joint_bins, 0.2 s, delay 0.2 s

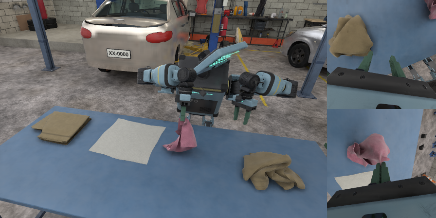R joints 150 16 -87 76 -87 95 -37, 612 -65 1059, 36 1 -93, 92 13 36, 3. L joints 153 45 -89 102 106 -101 15, 509 222 1029, 16 0 -99, -69 -71 -11, 48. Torso joints 284. Base. Camera 1420 1 1588, -84 -17 -51, -21 98 2

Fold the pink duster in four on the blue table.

139 124 128 123 126 127 130 0 127 128 127 129 127 129 128 112 130 128 128 128
